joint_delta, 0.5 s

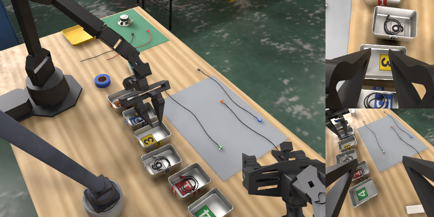R joints 35 -32 137 46 34 126, 281 -219 1069, 36 73 -59, 87 -48 -7, 66. L joints 54 5 122 46 35 103, 235 88 930, -8 -59 -81, -99 12 1, 26. Camera -91 -359 1594, 42 53 -74, 78 -62 0

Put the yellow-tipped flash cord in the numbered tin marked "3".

L346436592480571386500
